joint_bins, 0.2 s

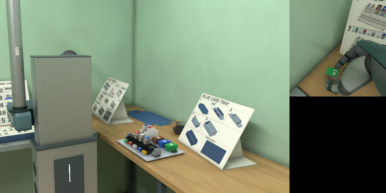R joints 32 70 73 -17 61, 723 -370 37, 67 20 -71, 24 -97 -5, 19, tips 15 23 124, 15 71 125, 6 43 74. Torso joints 679. Base. Camera -1361 367 556, 83 -52 -19, -53 -85 2

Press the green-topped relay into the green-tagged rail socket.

128 129 127 128 128 51 128 128 128 128 128 128 128 128 128 128 128 128 128
